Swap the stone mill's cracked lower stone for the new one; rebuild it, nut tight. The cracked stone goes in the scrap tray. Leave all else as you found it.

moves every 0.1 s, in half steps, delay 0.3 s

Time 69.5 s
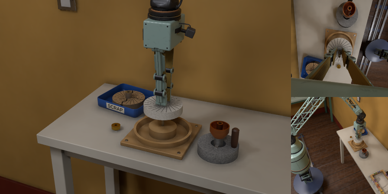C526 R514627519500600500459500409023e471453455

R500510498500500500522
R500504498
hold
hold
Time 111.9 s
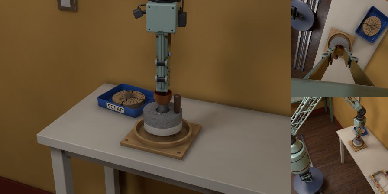C526 R513613519500600500513500599036e467445449

R500500500500420498500
R500500500500422498500
R500500500500422500500
R500500500500420500500
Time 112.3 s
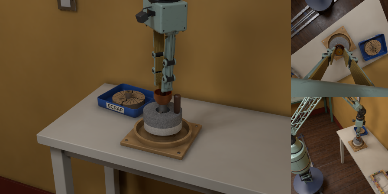C526 R513613519500600500460500592036e467445449

R500500500500420500500
R500500500500420500500
R500500500500420500500
R500500500500420500500
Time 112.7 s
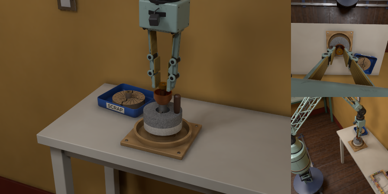C526 R513613519500600501411500546036e467445449

R500500500500420500500
R500500500500420500500
R500502500500420498500
R500500500500420498500
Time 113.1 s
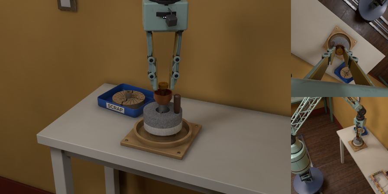C526 R513613519500600500401500486036e467445449

R500500500500420500500
R500500500500420500500
R500500498500422500500
R500500500500436500500
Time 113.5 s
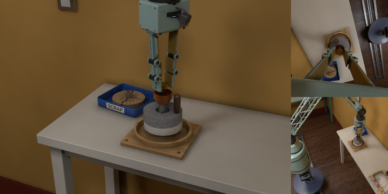C526 R513613519500600500422500437036e467445449

R500500500500468500500
R500500500500492500500
hold
R500500500500502500464
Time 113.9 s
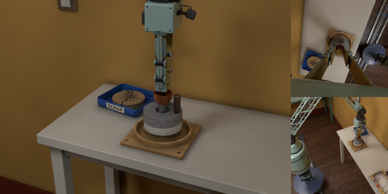C526 R513613519500600500475500403036e467445449

hold
hold
hold
hold
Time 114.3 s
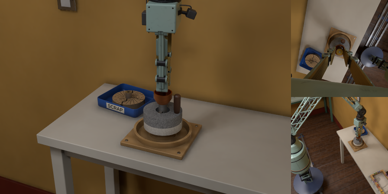C526 R513613519500600500479500402036e467445449

hold
R500500500500514500500
R500500500500546500500
R500500500500572500500
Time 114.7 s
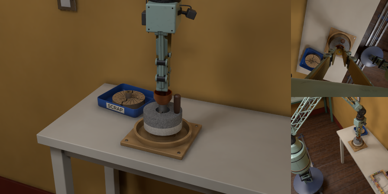C526 R513613519500600500478500402026e467445449

R500500500500580500500
R500500500500580500500
R500500500500580500500
R500500500500580500500
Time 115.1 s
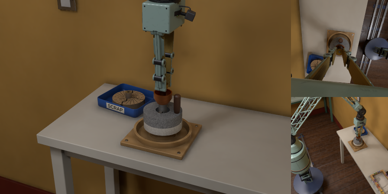C526 R513613519500600500456500410026e467445449

R500500500500580500500
R500500500500580500500
R500500500500580500500
R500500500500580500500
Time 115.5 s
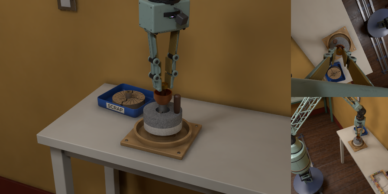C526 R513613519500600500412500452026e467445449

R500500500500580500500
R500500500500580500500
R500500500500580500500
R500500500500580500500
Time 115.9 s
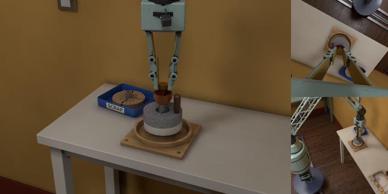C526 R513613519500600500402500518026e467445449

R500500500500580500500
R500500500502580500500
R500500500500580500500
R500500500500580500500
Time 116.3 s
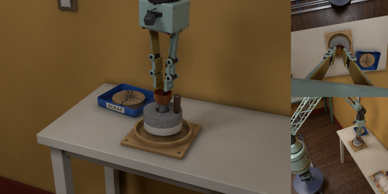C526 R513613519500600500430500572026e467445449

R500500500502580500500
R500500500502580500500
R500500500502580500500
R500500500502580500500
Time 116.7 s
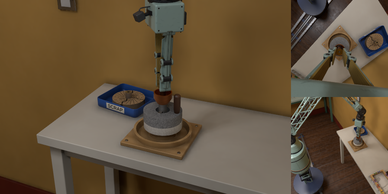C526 R513613519500600500484500599026e467445449

R500500500502580500500
R500500500502580500500
R500500500502580500500
R500500500500580500500
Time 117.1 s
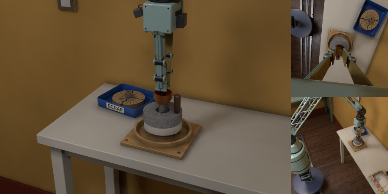C526 R513613519500600500544500590026e467445449

R500500500500580500500
R500500500502580500500
R500500500500580500500
R500500500500580500500
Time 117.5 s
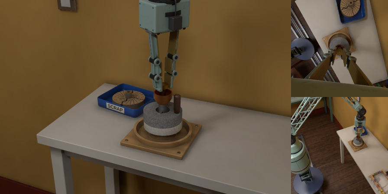C526 R513613519500600500587500549026e467446449

R500500500500558500500
R500500500500524500500
hold
R500500500500500500500
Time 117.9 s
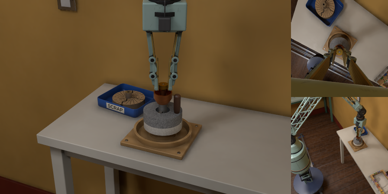C526 R513613519500600500599500489026e467445449

hold
R500500500500500500510
hold
hold
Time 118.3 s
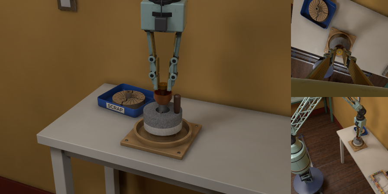C526 R513613519500600500598500478026e467446449

hold
hold
R500500500500478500500
R500500500500446500500
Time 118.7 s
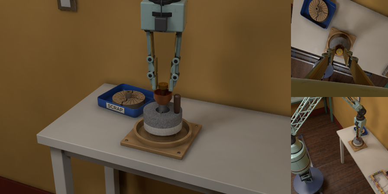C526 R513613519500600500598500478037e467446449

R500500500500426500500
R500500500500420500500
R500500500500420500500
R500500500500420500500
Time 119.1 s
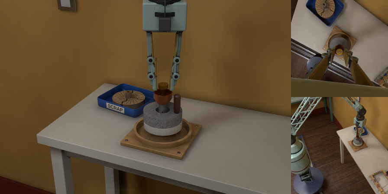C526 R513613519500600500600500497037e467446449

R500500500500420500500
R500500500500420500500
R500500500500420500500
R500500500500420500500
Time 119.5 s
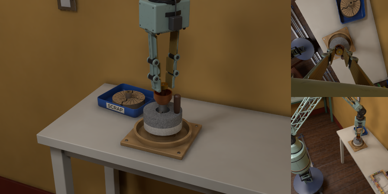C526 R513613519500600500579500561037e467446449

R500500500500420500500
R500500500500420500500
R500500500500420500500
R500500500500420500500
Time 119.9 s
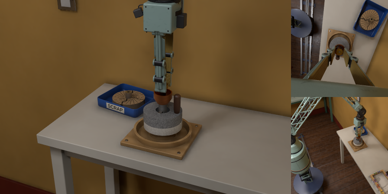C526 R513613519500600500529500596037e467446449

R500500500500420500500
R500500500500420500500
R500500500500420500500
R500500500500422500500
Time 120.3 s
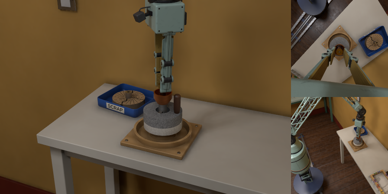C526 R513613519500600500469500595037e467445449

R500498500500422500500
R500498500500420500500
R500500500500420500500
R500502500500420500500
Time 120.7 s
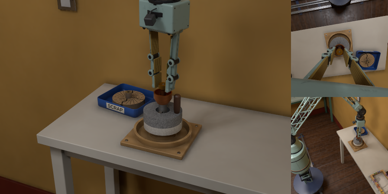C526 R513613519500600500420500560037e467445449

R500500500500420500500
R500498500500420500500
R500500500500420500500
R500500500500420500500
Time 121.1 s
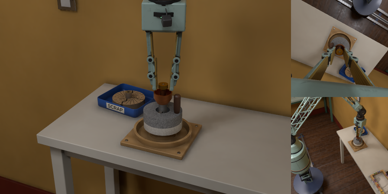C526 R513613519500600500401500511037e467445449

R500500500500420500500
R500500500500420498500
R500500500500420498500
R500500500500420500500
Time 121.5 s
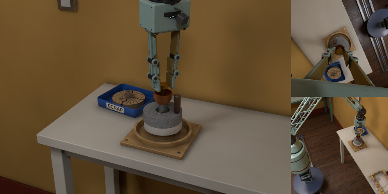C526 R513613519500600500417500445037e467445449

R500500500500422500500
R500500500500448500500
hold
R500500500500498500500
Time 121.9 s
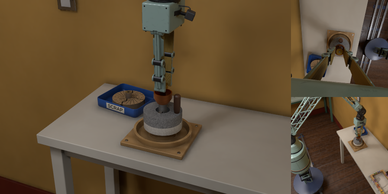C526 R513613519500600500463500407037e467445449

R500502500500500500463
R500500500
hold
hold
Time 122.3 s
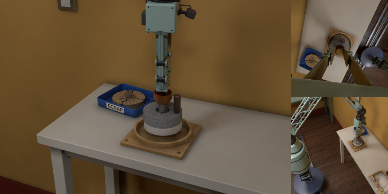C526 R513613519500600500479500402037e467445449

R500500500500502500500
R500500500500528500500
R500500500500560500500
R500500500500578500500
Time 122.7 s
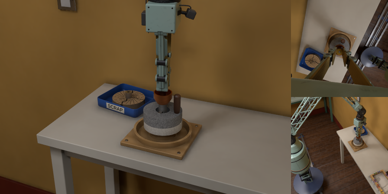C526 R513613519500600500479500402027e467445449

R500500500500580500500
R500500500500580500500
R500500500500580500500
R500500500500580500500
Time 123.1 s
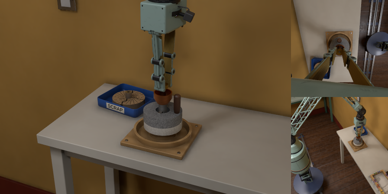C526 R513613519500600500438500422026e467445449

R500500500500580500500
R500500500500580500500
R500500500500580500500
R500500500500580500500
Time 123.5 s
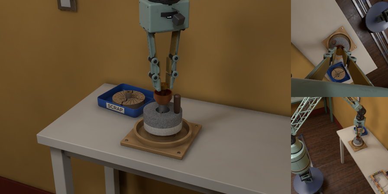C526 R513613519500600500404500472026e467445449

R500500500502580500500
R500500500502580500500
R500500500500580500500
R500500500500580500500
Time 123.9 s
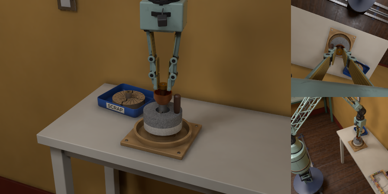C526 R513613519500600500405500532026e467445449

R500500500502580500500
R500500500500580500500
R500500500500580500500
R500500500502580500500
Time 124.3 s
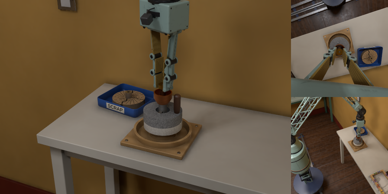C526 R513613519500600500441500581026e467445449

R500500500500580500500
R500500500500580500500
R500500500502580500500
R500500500502580500500
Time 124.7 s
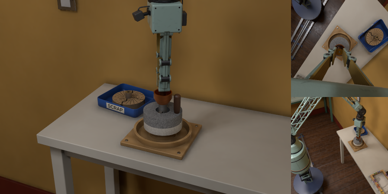C526 R513613519500600500498500600026e467445449

R500500500500580500500
R500500500500580500500
R500500500502580500500
R500500500502580500500
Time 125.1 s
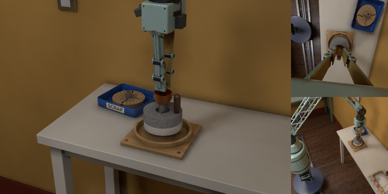C526 R513613519500600500549500587026e467445449

R500500500500580500500
R500500500500580500500
R500500500502580500500
R500500500500574500500
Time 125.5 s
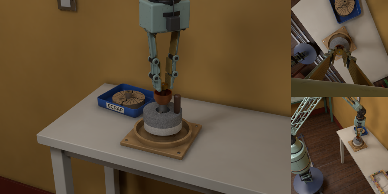C526 R513613519500600500593500536026e467446449

R500500500500546500500
hold
hold
hold
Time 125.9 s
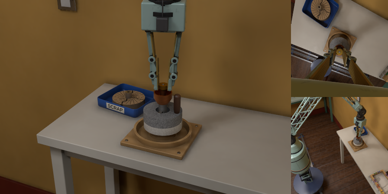C526 R513613519500600500598500481026e467446449

R500500500500500500510
R500500500500500500509
hold
hold
hold
